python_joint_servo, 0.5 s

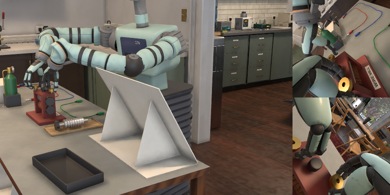R joints 87 58 -71 103 82 -84 91, 577 -134 141, 0 0 -100, 100 6 0, 31, tips 13 17 104, 18 61 105, 3 60 105. L joints 82 27 -48 70 113 -87 -6, 558 -27 141, 0 0 -100, -11 99 0, 31, tips 12 -18 104, 17 -61 105, 3 -61 105. Torso joints 212. Base. Camera 1356 1342 496, -68 -68 -25, -71 71 0
right.servo_j([1.516, 1.007, -1.240, 1.797, 1.427, -1.458, 1.594])
right.gripper.move(0.031)
right.move_thumb(0.013, 0.017, 0.104)
right.move_index(0.018, 0.061, 0.105)
right.move_middle(0.003, 0.060, 0.105)
left.servo_j([1.426, 0.465, -0.843, 1.227, 1.968, -1.512, -0.104])
left.gripper.move(0.031)
left.move_thumb(0.012, -0.018, 0.104)
left.move_index(0.017, -0.061, 0.105)
left.move_middle(0.003, -0.061, 0.105)
torso.move(0.212)
base.move(0.000, 0.000, 0.000)

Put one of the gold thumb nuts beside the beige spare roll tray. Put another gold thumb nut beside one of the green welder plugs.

right.servo_j([1.505, 1.015, -1.227, 1.799, 1.426, -1.423, 1.521])
right.gripper.move(0.020)
right.move_thumb(0.013, 0.022, 0.104)
right.move_index(0.018, 0.055, 0.105)
right.move_middle(0.003, 0.056, 0.105)
left.servo_j([1.426, 0.478, -0.855, 1.256, 1.930, -1.486, -0.035])
left.gripper.move(0.021)
left.move_thumb(0.012, -0.023, 0.104)
left.move_index(0.017, -0.056, 0.105)
left.move_middle(0.003, -0.056, 0.105)
